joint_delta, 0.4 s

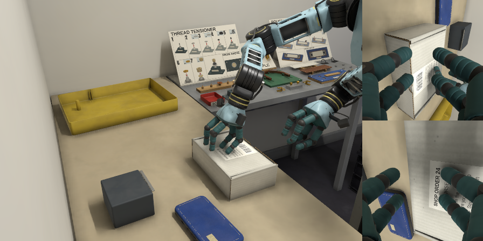R joints 62 35 -78 91 -134 71 57, 580 -138 101, 43 1 -90, -90 -2 -43, 45, tips 18 -33 131, 19 28 131, -19 28 131, -19 -32 131. L joints 90 -1 -124 118 -150 96 133, 404 -21 142, 81 1 -59, 59 1 81, 22, tips 18 19 131, 19 -20 131, -19 -19 131, -19 19 131. Torso joints 806. Base. Camera 982 588 607, -33 -83 -45, -93 38 -3

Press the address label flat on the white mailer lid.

R463585490680451544589507t500501500i500507501m500508500r500500500 L500499500500500501500499i500500500m500500500r500501500 B500500500
